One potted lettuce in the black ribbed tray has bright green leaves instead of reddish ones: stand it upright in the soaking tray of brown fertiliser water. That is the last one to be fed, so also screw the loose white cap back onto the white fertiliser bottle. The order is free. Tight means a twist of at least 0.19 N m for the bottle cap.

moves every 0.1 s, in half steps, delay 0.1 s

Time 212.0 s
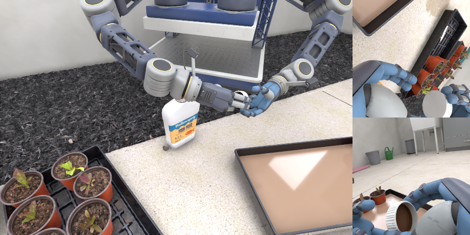C540 R542572350579546540552484416038t513513604i520563605m505563605r492536547e442533412 L552577355418462457528408528051t513491605i520428605m505428605r491466555e641534442

L466484486502498499500t500503500i501500500m500499501r500500501
L472486486i500499500m500499500
L480490490i500498500
L488494494t500503500m500499500
hold
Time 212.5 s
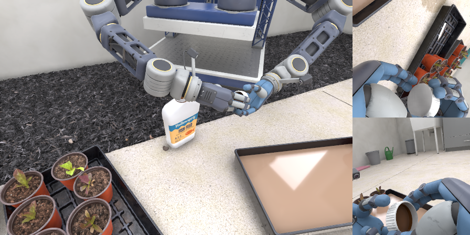C540 R542572350579546540552484416038t513513604i520563605m505563605r492536547e443533412 L545574352418463456527408527052t513492605i520428605m505429605r491466555e640533435

hold
Lt500496500i500504500m500505500
hold
L499498498t500496500i500504500m500505500
Ri500492499m499491497r500501500 Lt500496500i500505500m500505500
L500500500t500496500i500505500m500505500
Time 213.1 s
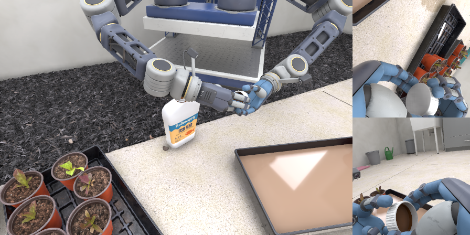C540 R542572350579546540552484416038t513513604i520563605m505563605r492536547e442533412 L545573351418463456527408527045t513490605i520432606m505433605r491466555e640534435

Lt500496500i500505500m500501500
Li500502500m500502500
Lt501489498i500505499m500505498r500500498
Lt501481496i499509498m500510497
Lt502479495i499511498m500511497r500500497
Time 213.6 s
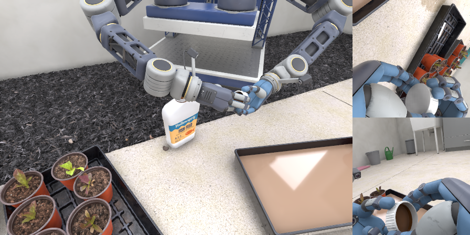C540 R542572350579546540552484416038t513513604i520563605m505563605r492537547e443533412 L545573351418463456527408527039t513486605i520435605m505435605r491466554e640534435

Lt502478495i499512498m500512497
Lr500500498
Lr500500498
L500498500r500500498
hold
Lr500499498
hold
Rt501512498i499495499m500493498
Rt500504500i500498500m500498500 Lr500499498
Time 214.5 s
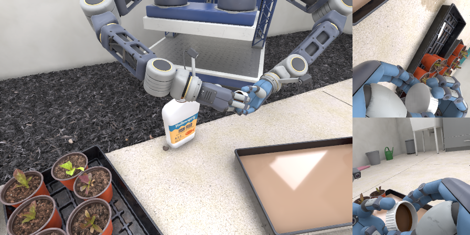C540 R542572350579546540552484416038t513513604i520563605m505563605r492537547e443533412 L544573351418463456527408527037t513486604i520436605m506436605r491465549e640534434

Rt500499500i500501500m500501500e501490494
Rt500497500i500503500m500503500
Rt500495500i500505500m500505500
Rt500483500i500519500m500518500r500498504
Rt500483500i500520500m500519500r500497505
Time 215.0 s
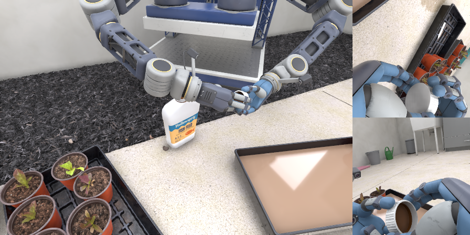C540 R542572350579546540552484416053t513505605i521572606m505571605r492536548e443531412 L545573351418463456527408527037t513486605i521436605m506436605r491464547e640533435

Ri499514499r500498506
Rr500499505
hold
hold
Rt500501500m501500500
hold
